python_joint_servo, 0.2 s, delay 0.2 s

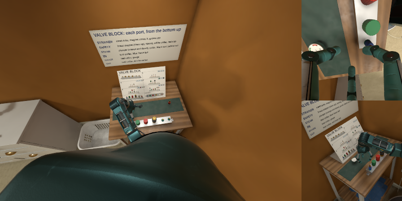R joints -53 16 97 -33 -94 -124, 364 293 112, -6 0 -100, -98 18 6, 56, tips 0 -37 152, 31 18 152, -31 18 152. Torso joints 812. Base. Head 20 57. Camera 95 23 844, 51 18 -84, 34 -94 0
arm.servo_j([-0.929, 0.277, 1.690, -0.571, -1.642, -2.170])
arm.gripper.move(0.056)
arm.move_thumb(0.000, -0.037, 0.152)
arm.move_index(0.031, 0.018, 0.152)
arm.move_middle(-0.031, 0.018, 0.152)
torso.move(0.812)
base.move(0.000, 0.000, 0.000)
head.move(0.343, 0.995)

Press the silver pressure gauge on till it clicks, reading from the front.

arm.servo_j([-0.877, 0.580, 1.071, -0.675, -1.526, -1.754])
arm.gripper.move(0.060)
arm.move_thumb(0.000, -0.038, 0.152)
arm.move_index(0.033, 0.019, 0.152)
arm.move_middle(-0.033, 0.019, 0.152)
